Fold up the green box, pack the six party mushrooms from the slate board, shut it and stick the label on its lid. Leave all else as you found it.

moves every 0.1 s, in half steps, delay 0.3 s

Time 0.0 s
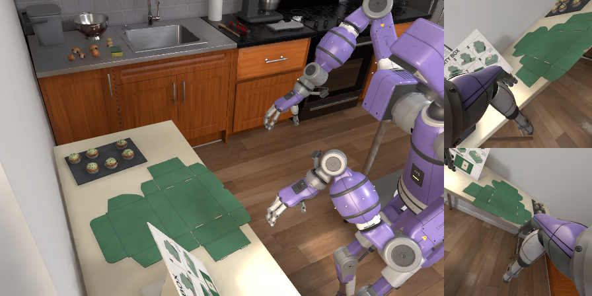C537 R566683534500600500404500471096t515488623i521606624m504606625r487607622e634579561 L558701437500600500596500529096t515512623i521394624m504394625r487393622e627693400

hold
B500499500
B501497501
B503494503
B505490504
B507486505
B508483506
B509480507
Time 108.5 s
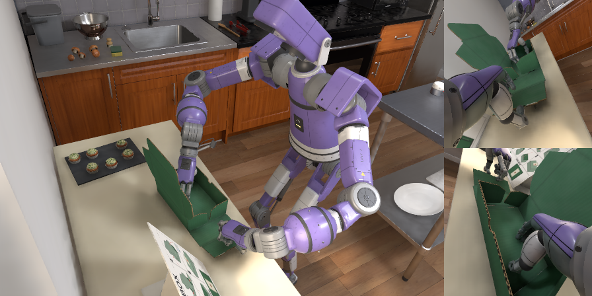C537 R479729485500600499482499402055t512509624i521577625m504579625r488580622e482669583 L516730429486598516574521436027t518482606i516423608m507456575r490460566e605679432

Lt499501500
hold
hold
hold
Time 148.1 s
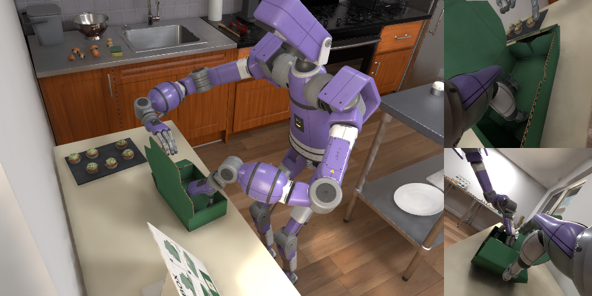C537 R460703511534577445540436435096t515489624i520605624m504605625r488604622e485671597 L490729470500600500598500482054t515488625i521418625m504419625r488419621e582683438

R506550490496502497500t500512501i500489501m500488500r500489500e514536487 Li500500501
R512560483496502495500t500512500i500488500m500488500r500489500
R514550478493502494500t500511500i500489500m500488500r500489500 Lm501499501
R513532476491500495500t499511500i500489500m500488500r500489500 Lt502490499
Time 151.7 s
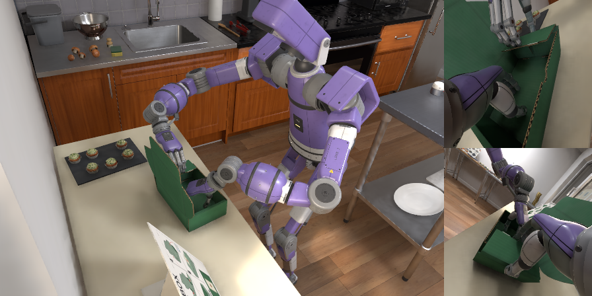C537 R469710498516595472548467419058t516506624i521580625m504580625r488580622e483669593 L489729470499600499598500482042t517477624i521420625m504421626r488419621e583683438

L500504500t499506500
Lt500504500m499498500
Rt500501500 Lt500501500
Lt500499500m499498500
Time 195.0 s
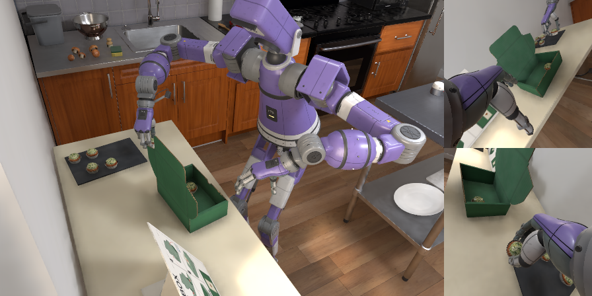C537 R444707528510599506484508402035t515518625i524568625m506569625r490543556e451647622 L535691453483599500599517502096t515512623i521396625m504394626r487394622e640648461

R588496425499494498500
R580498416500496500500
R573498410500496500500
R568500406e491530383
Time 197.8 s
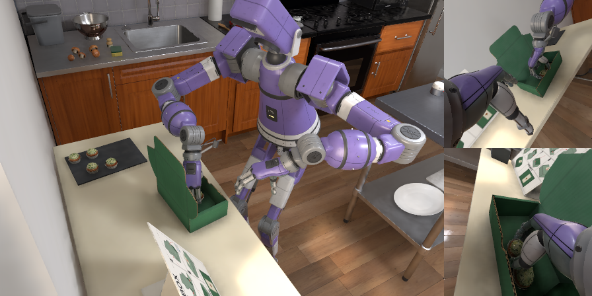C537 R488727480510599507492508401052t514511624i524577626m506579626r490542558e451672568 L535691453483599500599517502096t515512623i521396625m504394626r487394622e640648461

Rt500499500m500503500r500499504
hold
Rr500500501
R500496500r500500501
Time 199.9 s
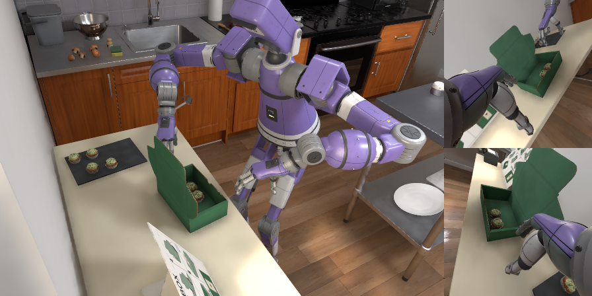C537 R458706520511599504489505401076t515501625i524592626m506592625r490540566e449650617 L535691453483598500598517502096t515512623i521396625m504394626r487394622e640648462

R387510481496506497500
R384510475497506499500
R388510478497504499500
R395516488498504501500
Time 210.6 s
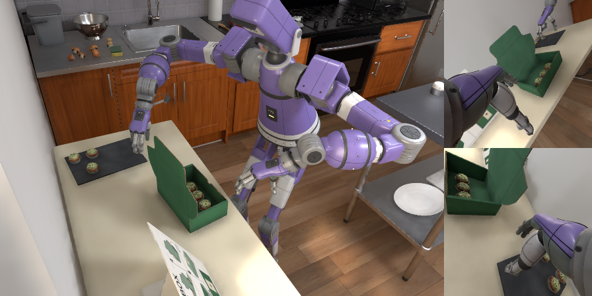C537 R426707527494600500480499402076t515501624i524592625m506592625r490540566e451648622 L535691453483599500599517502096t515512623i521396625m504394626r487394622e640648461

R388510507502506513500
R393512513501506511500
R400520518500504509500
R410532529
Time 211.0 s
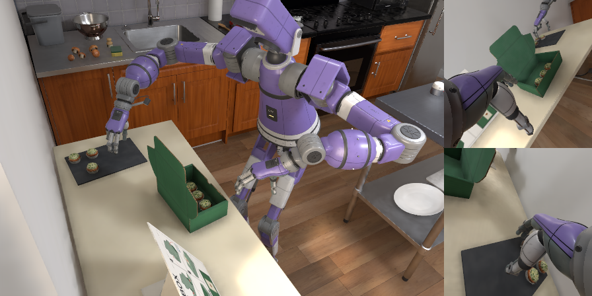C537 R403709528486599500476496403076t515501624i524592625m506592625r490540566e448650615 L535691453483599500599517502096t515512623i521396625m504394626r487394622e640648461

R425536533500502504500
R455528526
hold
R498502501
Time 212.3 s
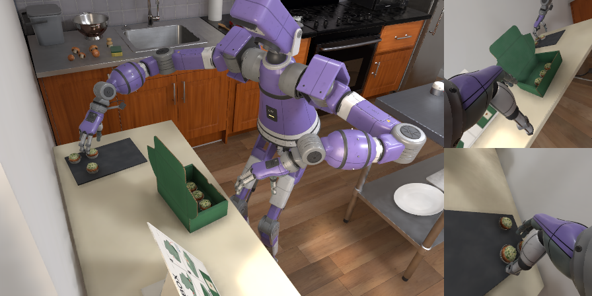C537 R378717535481598500473495404074t515502624i524591625m506591625r490540566e446656606 L535691453483599500598517502096t515512623i521396625m504394626r487394622e640648461

R500520500t500510500i500488500m500488500
R500510500t500510500i500488500m500488500
Rt500498500i500495500m500498500
Rt501503499i499500499
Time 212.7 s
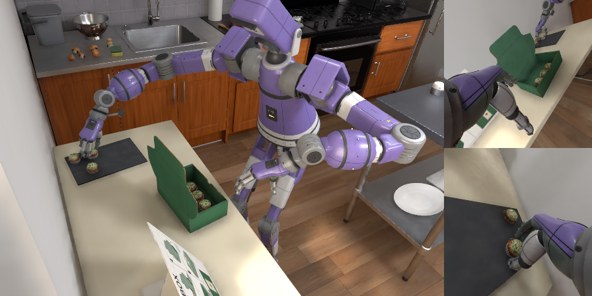C537 R377726536481598501473495404045t515516624i524575626m506576625r490540566e446660603 L535691453483599500599517502096t515512623i521396625m504394626r487394622e640648461

Rt501509499i499500499m500499499r500500497
Rt501513498i499498499m500498499
Rt501510499m500497499r500500497
Rt500511498i499493499m500493498r500500497
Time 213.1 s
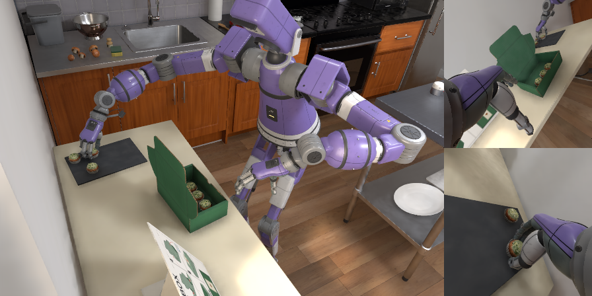C537 R377726536481598501473495404042t515516624i524573625m506574625r490540565e446660603 L535691453483599500599517502096t515512623i521396625m504394626r487394622e640648461

hold
Rr500500497
Rr500501497
hold
hold
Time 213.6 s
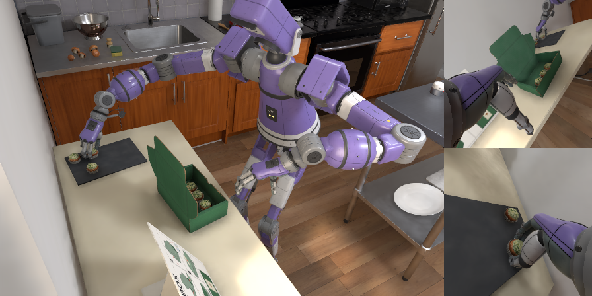C537 R377726536481598501473495404040t515519624i524572625m507573625r490540560e446660603 L535691453483599500599517502096t515512623i521396625m504394626r487394622e640648461

R500496500r500501498
R500474500e497480508
R502448499
R511428499r500501499
R527424496500498500500
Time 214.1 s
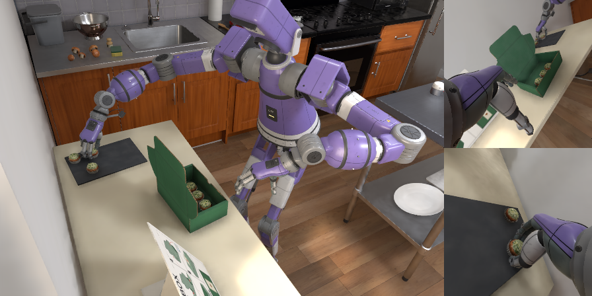C537 R377726536481598501473495404039t515519624i524572625m507573625r490542557e446659603 L535691453483599500599517502096t515512623i521396625m504394626r487394622e640648461

R555444490500496500500
R581468484500494500500
R600486482501494497500
R608492480501494497500
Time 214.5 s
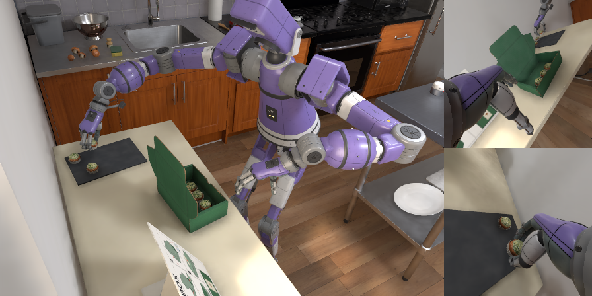C537 R381712535480598500474495404039t515519624i524572625m507573625r490543556e447652610 L535691453483599500599517502096t515512623i521396625m504394626r487394622e640648461

R610494479499494498500
R610494479499494498500
R610494479499494498500
R611494478500494500500
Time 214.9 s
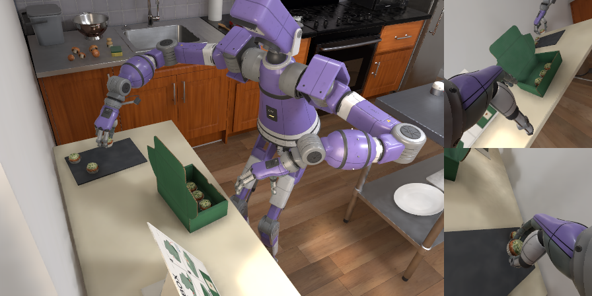C537 R401709531480598500478496403039t515519624i524572625m507573625r490543556e450648619 L535691453483599500599517502096t515512623i521396625m504394626r487394622e640648461

R610494479500494500500
R610494479501494497500
R605494474501494497500
R602494467499494498500e489510477
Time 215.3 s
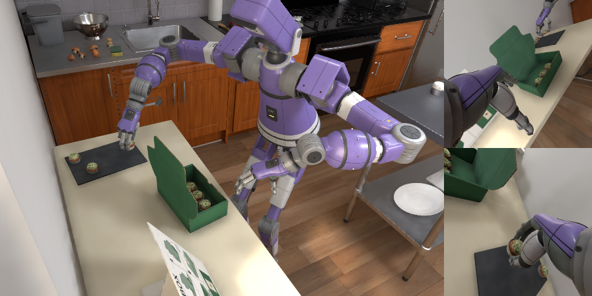C537 R423707527480598499482495402039t515519624i524572625m507573625r490543556e451647623 L535691453483599500599517502096t515512623i521396625m504394626r487394622e640648461

R593496458500494500500e482518458
R582496444500494500500e477528442
R571498426e475538414
R561498414499496498500
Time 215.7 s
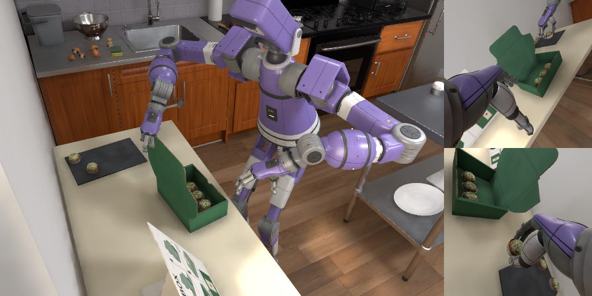C537 R445706521480598498486495401039t515519624i524572625m507573625r490543556e449649619 L535691453483599500599517502096t515512623i521396625m504394626r487394622e640648461

R553500406
R548500404500498500500
R547502403500496500500
R543508409
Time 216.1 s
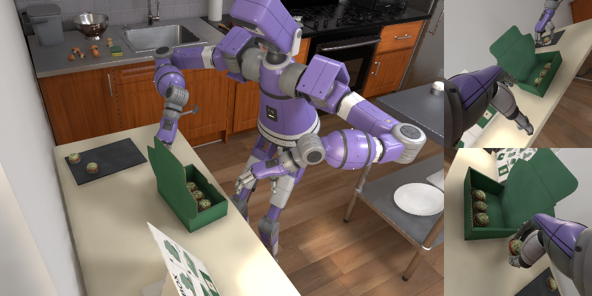C537 R459706506481598497489495401039t515519624i524572625m507573625r490543556e445657600 L535691453483599500599517502096t515512623i521396625m504394626r487394622e640648461

R533532429e511526422
R520556457
R508578483
R503584496
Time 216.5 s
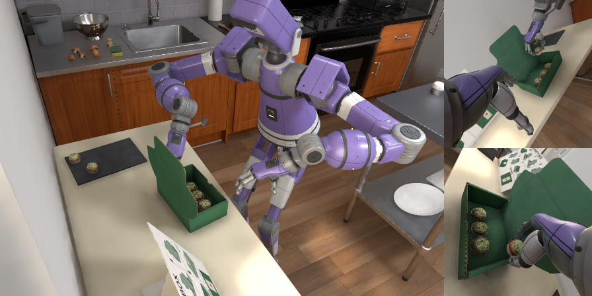C537 R468707487481598497491496401039t515519624i524572625m507573625r490543556e446664579 L535691453483599500599517502096t515512623i521396625m504394626r487394622e640648461

R501572502
R500548500
R500524500
hold
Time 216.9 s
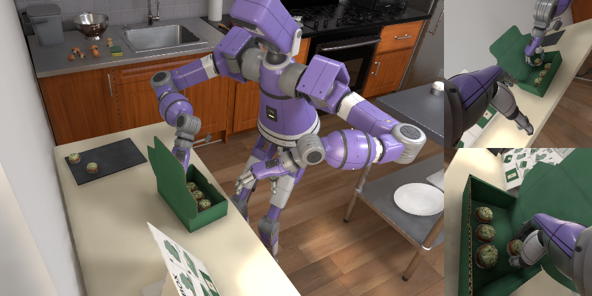C537 R470722483481598498491496401039t515519624i524572625m507573625r490543556e449671577 L535691453483599500599517502096t515512623i521396625m504394626r487394622e640648461

hold
hold
Rt500505500i500497500m500497500
Rt500501500i500499500m500499500
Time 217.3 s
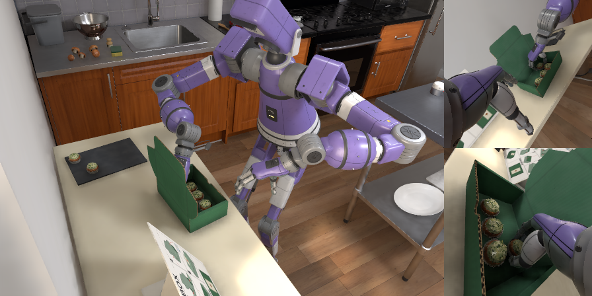C537 R470727483481598497491495401039t515519624i524572625m507573625r490543556e450673577 L535691453483599500599517502096t515512623i521396625m504394626r487394622e640648461

Rt500499500i500501500m500501500
Rt500499500i500502500m500502500
Rt500498500i500503500m500503500
Rt500498500i500503500m500503500
Rt500492500i500509500m500509500r500499504
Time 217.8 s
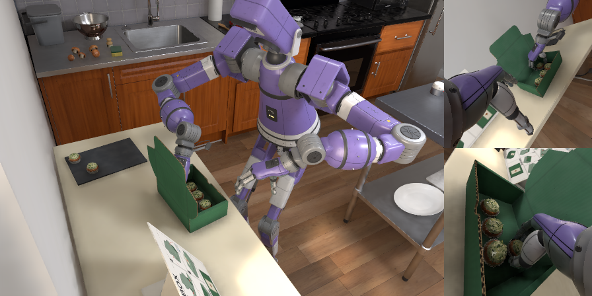C537 R470727483481598497491495401043t515517624i524573625m507574625r490543556e450673577 L535691453483599500599517502096t515512623i521396625m504394626r487394622e640648461

Rt500487500i500514500m500513500r500498506
Rt500488500i500514500m500513500r500497507
Rr500499505
Rr500500504
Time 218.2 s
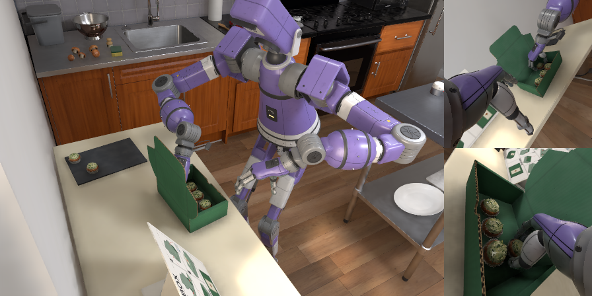C537 R470727483481598497491495401054t514512624i524580625m507581625r490542558e450673577 L535691453483599500599517502096t515512623i521396625m504394626r487394622e640648461

hold
Rr500500502
hold
R501486502
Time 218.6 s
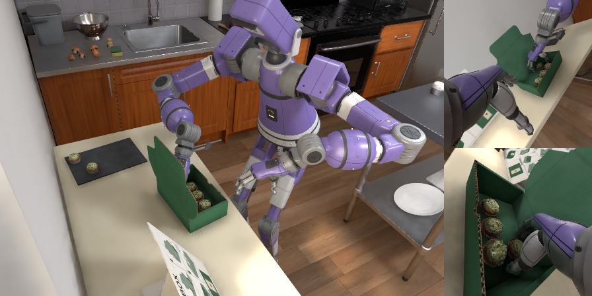C537 R470727483481598497491495401075t514502624i524592625m507592625r490540565e450673577 L535691453483599500599517502096t515512623i521396625m504394626r487394622e640648461

R504462503
R504434505e486466498
R505412511
R495416527
R478442552500502500500
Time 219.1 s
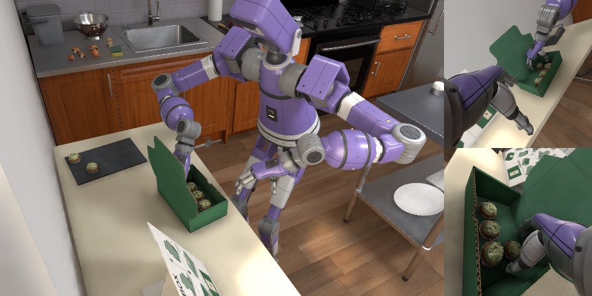C537 R470720484481598497491495401075t514502624i524592625m507592625r490540566e448670577 L535691453483599500599517502096t515512623i521396625m504394626r487394622e640648461

R462468578500504500500
R452484594499506498500
R448494600499506498500
R442498598499506498500
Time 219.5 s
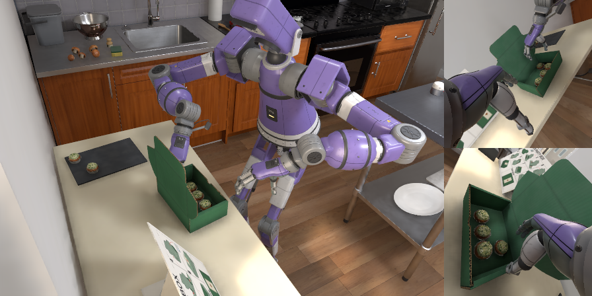C537 R466707493481598497489494401075t514502624i524592625m507592625r490540566e445662587 L535691453483599500598517502096t515512623i521396625m504394626r487394622e640648461

R438500585499506498500
R429500569499508498500
R421504544497508499500
R407504520497508499500
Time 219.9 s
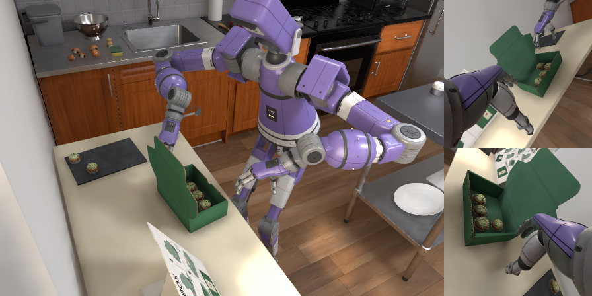C537 R455706512482598496485493401075t514502624i524592625m507592625r490540566e447654611 L535691453483598500598517502096t515512623i521396625m504394626r487394622e640648462

R399506497497510499500e497490499
R390506483497510499500
R387508476497510499500
R386506474497510499500
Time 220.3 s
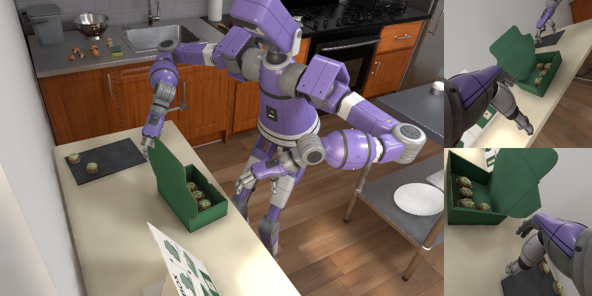C537 R437707518482598496479492403075t514502624i524592625m507592625r490540566e449650618 L535691453483599500598517502096t515512623i521396625m504394626r487394622e640648461

R388508473497510499500
R388508473497510499500
R393512480496510500500
R397516489496508502500
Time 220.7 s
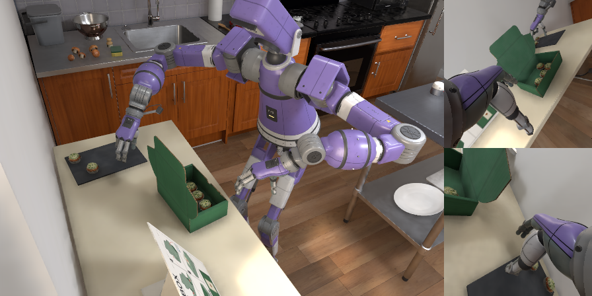C537 R414708513484599495472491404075t514502624i524592625m507592625r490540566e446652610 L535691453483599500599517502096t515512623i521396625m504394626r487394622e640648461

R404526503498506501500
R414536514
R433534518
R468520511
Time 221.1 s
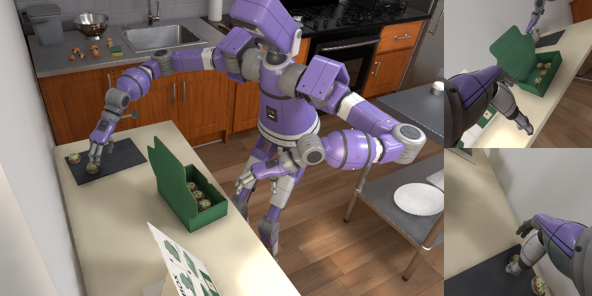C537 R393711510484599494467489406075t514502624i524592625m507592625r490540566e444656599 L535691453483599500599517502096t515512623i521396625m504394626r487394622e640648461

hold
hold
hold
hold
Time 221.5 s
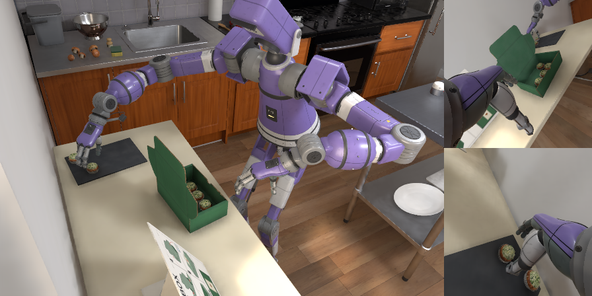C537 R384716513484599494467489406075t514502624i524592625m507592625r490540566e444658595 L535691453483599500599517502096t515512623i521396625m504394626r487394622e640648461

hold
hold
R500526500t501506500i500495500m500494500
R500550500t501512500i500489500m500489500e503514488
R500556500t500512500i500488500m500488500
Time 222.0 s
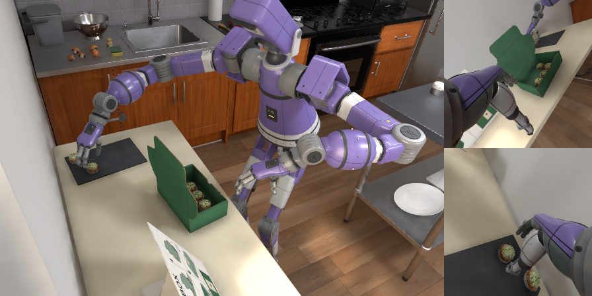C537 R384716513484598494467489406075t514502624i524592625m507592625r490540566e444658595 L535691453483599500599517502096t515512623i521396625m504394626r487394622e640648461

R498536501t500512500i500488500m500488500
R500522500t500510500i500488500m500488500
R502510499t500509500i500488500m500488500
Rt500499500i500499500m499500500
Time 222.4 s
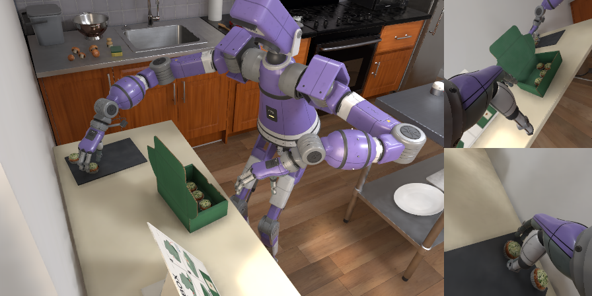C537 R384724513484599494467489406053t515513624i524581625m507580625r490540566e445661593 L535691453483599500599517502096t515512623i521396625m504394626r487394622e640648461

R501506502t501504499i499500499m500500499r500500499
Rt501510498i499499499m500499498r500500497
Rt501511498i499496499m500496498
Rr500500497
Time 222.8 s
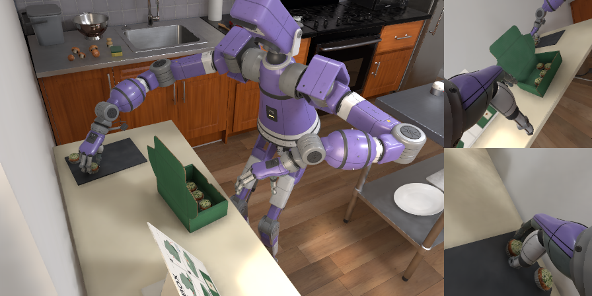C537 R384726513484598494467488406043t515516625i524574626m506574626r490540566e445662592 L535691453483599500599517502096t515512623i521396625m504394626r487394622e640648461

Rt500510499i499493499m500493499r500500497
hold
Rr500500497
hold
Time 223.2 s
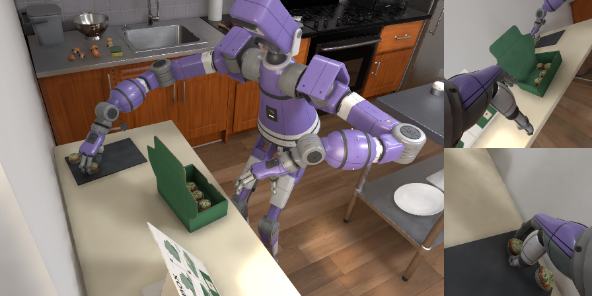C537 R384726513484598494467489406040t515519624i524574625m506574624r490540562e445662592 L535691453483599500599517502096t515512623i521396625m504394626r487394622e640648461

Rm500495499r500501497
hold
R500496500
R500474500r500501498
R500446500
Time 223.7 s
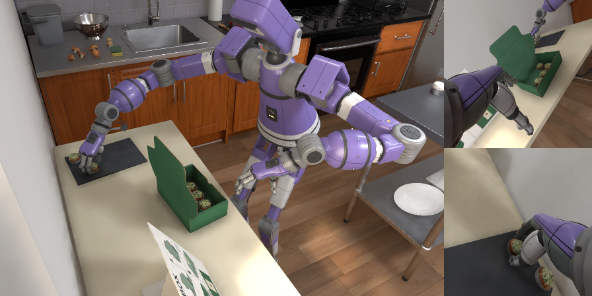C537 R384726513484598494467489406039t515519624i523573625m506573625r490541558e445662592 L535691453483599500599517502096t515512623i521396625m504394626r487394622e640648461

R512424501500498500500
R530422503
R562442508500494500500
R587470512500492500500t501510498i500494499m500494499r500501500
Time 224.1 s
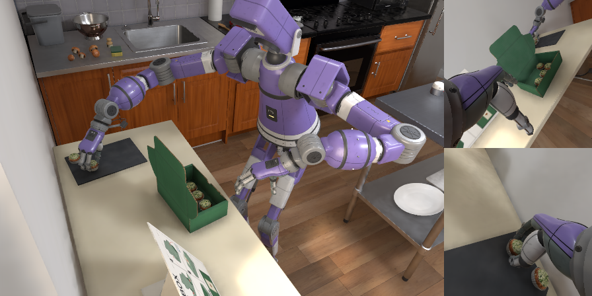C537 R384719513484598494467489406039t515519624i523573625m506573625r490542556e445658595 L535691453483599500599517502096t515512623i521396625m504394626r487394622e640648461

R604486515500490500500t501510498
R611492514499490498500i500494499
R613494515501490497500
R617496513501490497500
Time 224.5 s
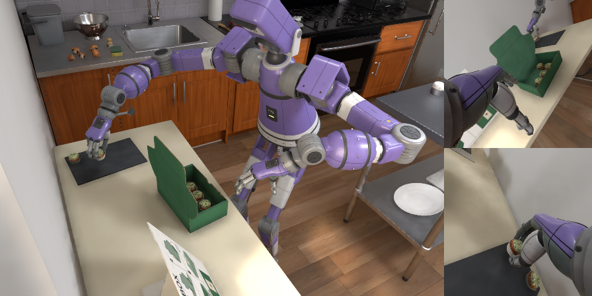C537 R398709515483598493471489405037t515520624i524572625m506572625r490543556e446653608 L535691453483599500599517502096t515512623i521396625m504394626r487394622e640648461

R615494514499488498500
R612494513499488498500
R613494510501490497500
R610494503502490499500
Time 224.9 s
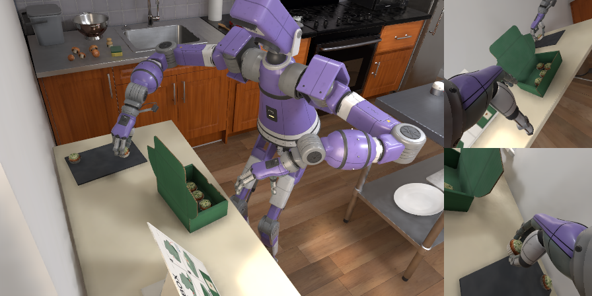C537 R421708518484598492477489403036t515520624i524572625m506571625r490543556e449650618 L535691453483599500599517502096t515512623i521396625m504394626r487394622e640648461

R600496486502490499500e495502489
R590496466500492500500
R575498444499494498500
R567500426501494497500
